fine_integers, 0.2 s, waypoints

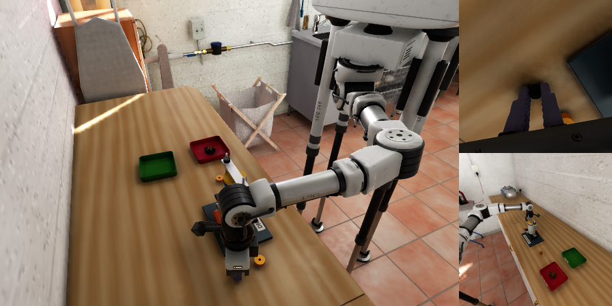R 847 53 941, 1 0 -100, -72 -70 -1, 16. Base. Camera 1114 306 1561, -57 -57 -60, -70 72 -2
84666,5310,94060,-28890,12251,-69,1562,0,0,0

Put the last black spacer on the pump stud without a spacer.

84674,5308,97100,-28891,12251,-78,0,0,15,1
